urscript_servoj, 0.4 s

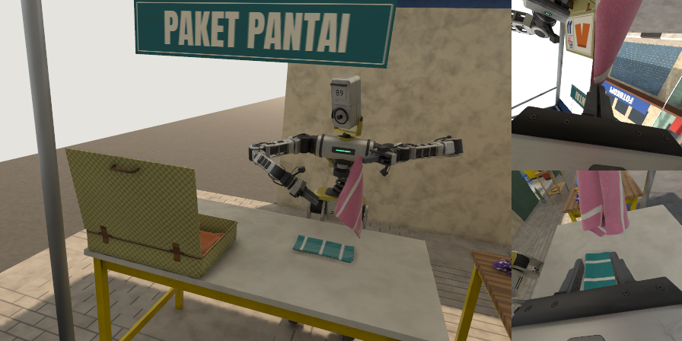R joints 81 45 -86 87 139 -57 -72, 482 -62 251, -8 86 -50, 100 9 0, 49. L joints 136 65 -127 125 18 -7 -90, 486 116 461, 68 -72 -9, 73 69 1, 3. Torso joints 455. Base. Camera 1986 142 808, -91 -30 -28, -33 94 6
servoj([1.4061, 0.7879, -1.4995, 1.5224, 2.4267, -0.9984, -1.2629]) # right
rq_move(142) # right
servoj([2.3671, 1.1377, -2.2120, 2.1843, 0.3207, -0.1144, -1.5777]) # left
rq_move(249) # left
set_torso([0.455])
set_base([0.000, 0.000, 0.0000])

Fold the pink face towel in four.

servoj([2.3664, 1.1381, -2.2107, 2.1855, 0.3204, -0.1175, -1.5775]) # left
rq_move(251) # left
set_base([0.000, 0.000, -0.0004])
